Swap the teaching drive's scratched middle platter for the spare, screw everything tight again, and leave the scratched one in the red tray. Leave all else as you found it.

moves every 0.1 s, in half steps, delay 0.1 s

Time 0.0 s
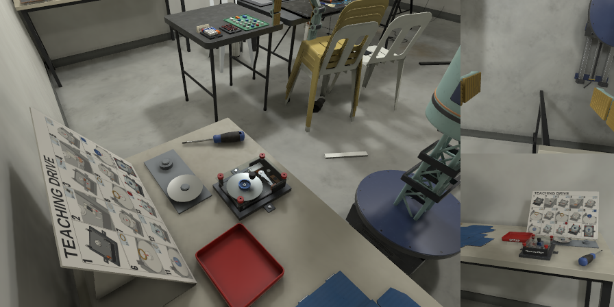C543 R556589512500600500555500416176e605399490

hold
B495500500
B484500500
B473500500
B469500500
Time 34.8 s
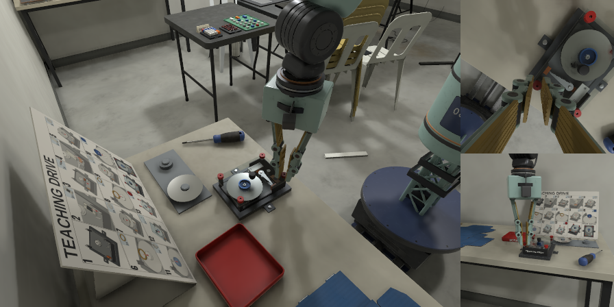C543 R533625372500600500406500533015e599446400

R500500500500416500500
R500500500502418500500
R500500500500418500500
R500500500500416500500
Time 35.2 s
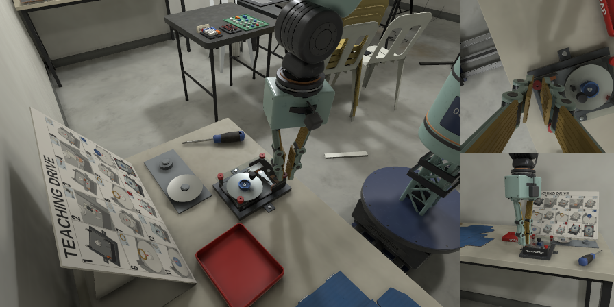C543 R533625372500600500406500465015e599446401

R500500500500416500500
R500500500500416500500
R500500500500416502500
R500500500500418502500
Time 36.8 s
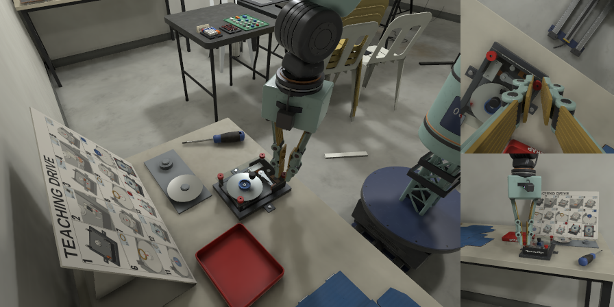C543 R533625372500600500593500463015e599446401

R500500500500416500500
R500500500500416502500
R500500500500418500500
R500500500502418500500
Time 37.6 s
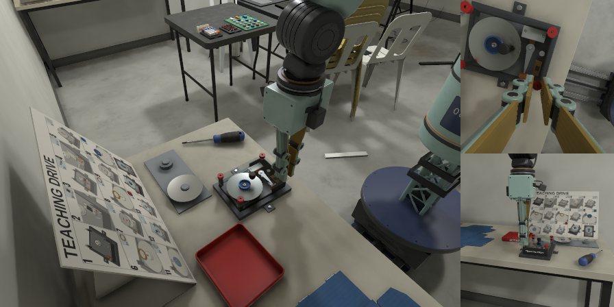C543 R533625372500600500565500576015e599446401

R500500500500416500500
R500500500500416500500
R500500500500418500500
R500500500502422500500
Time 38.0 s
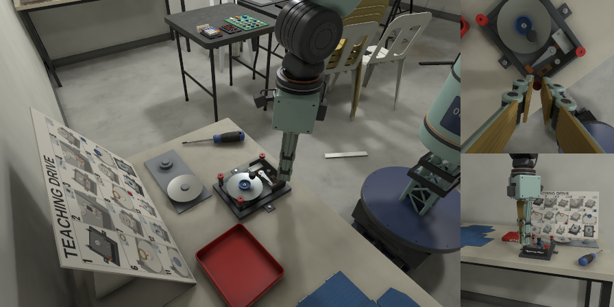C543 R533624372500600499509501600015e599446401

R500500500500450500500
hold
hold
hold
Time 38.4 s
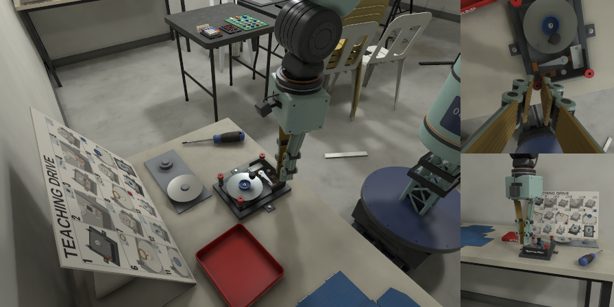C543 R533624372500600500479500598015e599446401

R500500500500500500510
R500500500500500500508
hold
hold
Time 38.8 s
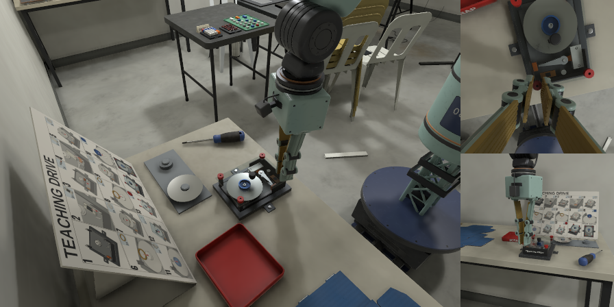C543 R533624372500600500479500598020e599446401

hold
hold
R500500500500518500500
R500500500500550500500
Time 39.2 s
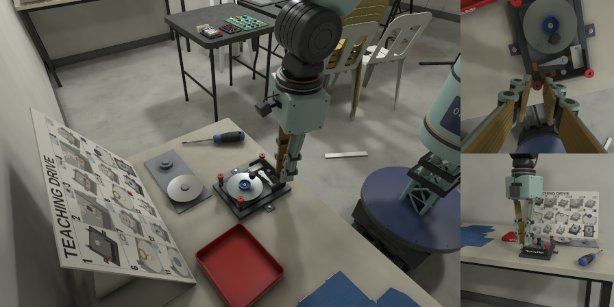C543 R533625372500600500489500599023e599446401

R500500500500574500500
R502500500500582500500
R500500500500582500500
R500500500500580500500
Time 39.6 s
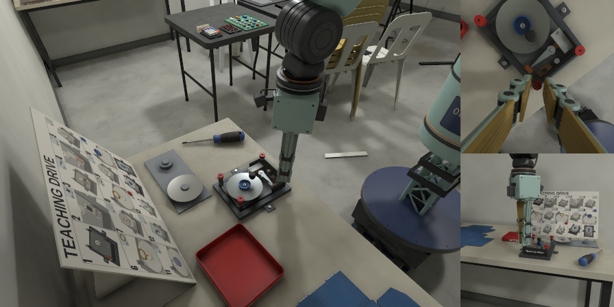C543 R533624372500600500547501588023e599446401

R500500500500580500500
R500500500500582500500
R500500500500582500500
R500500500500580500500
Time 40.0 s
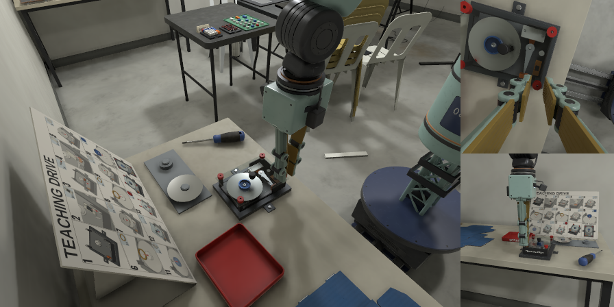C543 R533625372500600500589500546023e599446401

R500500500500580500500
R500500500500582500500
R500500500500582500500
R500500500500580500500
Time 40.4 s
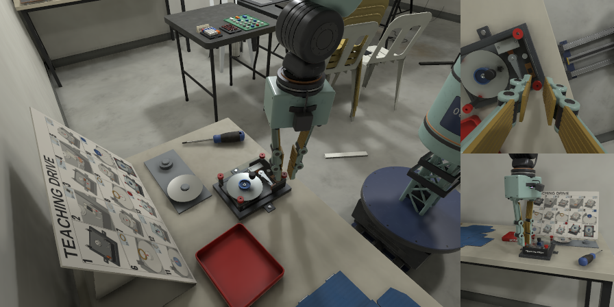C543 R533625372499600500600501495023e599446400

R500500500500580500500
R500500500500582500500
R500500500498582500500
R500500500498580500500
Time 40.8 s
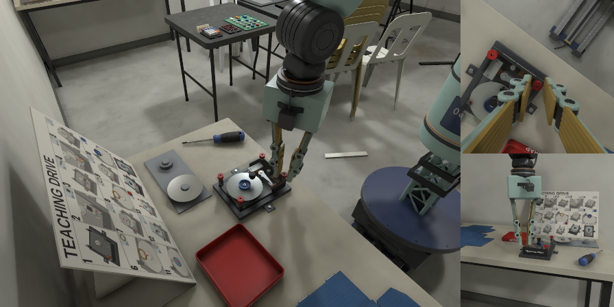C543 R533625372499600500579500439023e599446401

R500500500500580500500
R500500498500582500500
R500500500500582500500
R500498500500580500500
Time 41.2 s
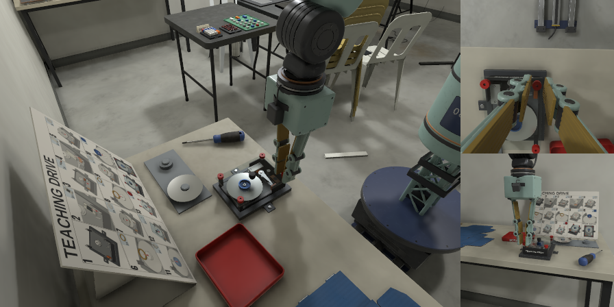C543 R533625372499600500523500403023e599446400

R500498500500572500485
R500500500500544500500
hold
hold
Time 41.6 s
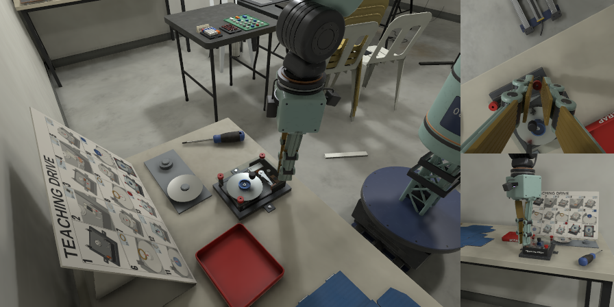C543 R533624372499600500496500400015e599446400

R500502500498492500500
R500502500500464500500
R500500500500434500500
R500500500500420500500
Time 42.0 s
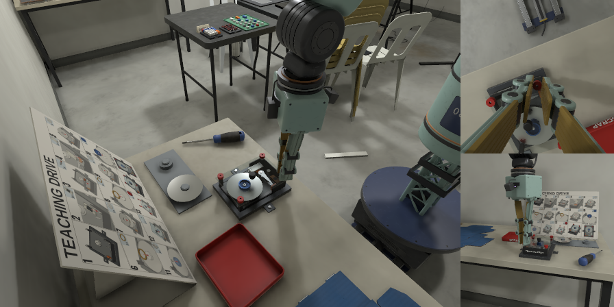C543 R533624372499600500521500402015e599446401

R500502500500418500500
R500502500502418500500
R500502500502420500500
R500502500500420500500
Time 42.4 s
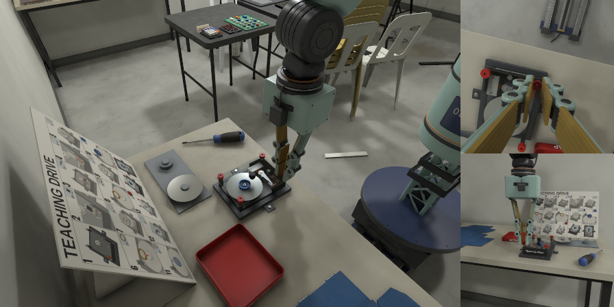C543 R533624372500600500573500432015e599446401

R500502500500418500500
R500502500500418500500
R500502500502418500500
R500502500500418500500
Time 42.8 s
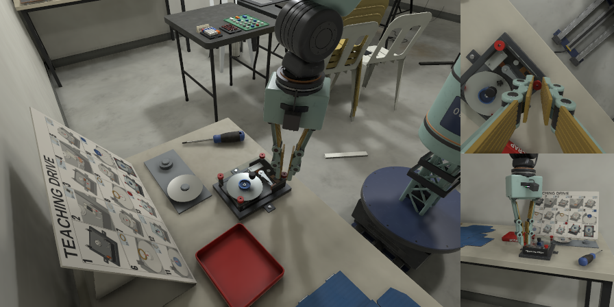C543 R533624372500600500599500486015e599446401

R500502500500420500500
R500502500500420502500
R500502500500418502500
R500502500500418500500
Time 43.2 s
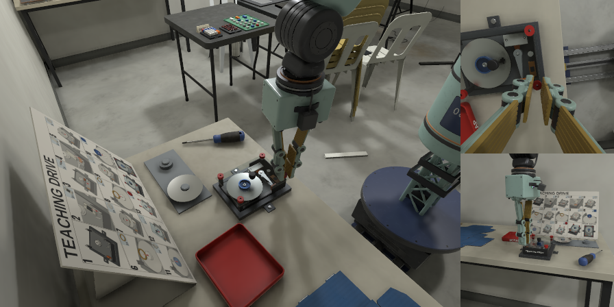C543 R533624372499600500589501545015e599446401

R500502500500420500500
R500502500500420500500
R500502500502418500500
R500502500500418500500
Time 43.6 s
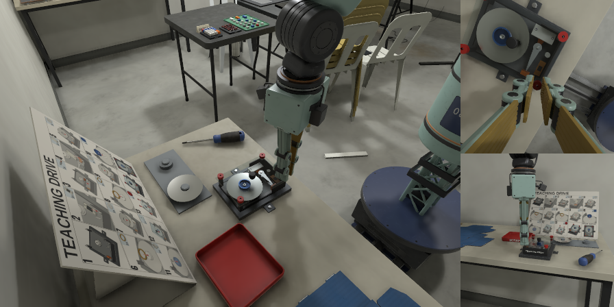C543 R533624372500600500548500588015e599446401

R500502500500420500500
R500502500500420500500
R500502500500420500500
R502498500500442500500
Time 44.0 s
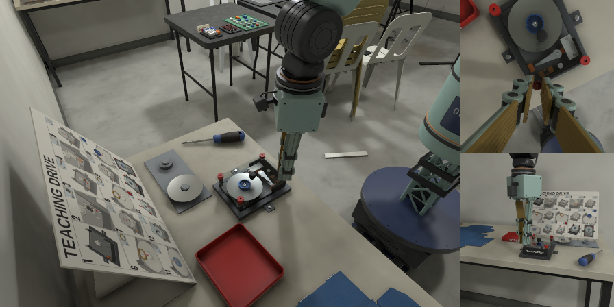C543 R533624372500600500485500599015e599446401

R502494500500474500500
R500494500
hold
hold
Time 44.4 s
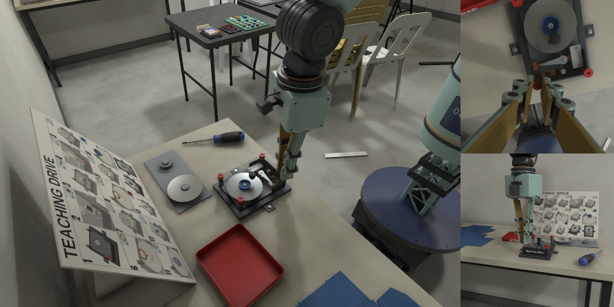C543 R533623372500600500479500598015e600446401

R504482496500524500500
R511466491500546500500
R521468484500564500500
R526488478500572500500
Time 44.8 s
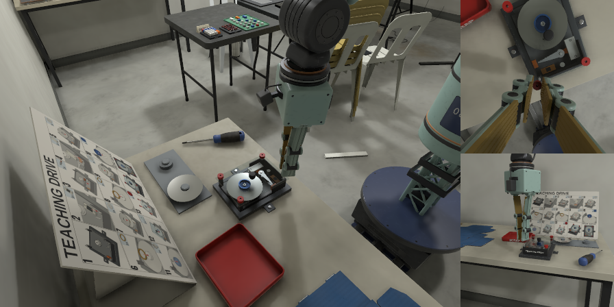C543 R536618369499600499515501599015e603442401

R528498474500576500500
R528500474500576498500
R528504476500576498500
R526508478500576498500
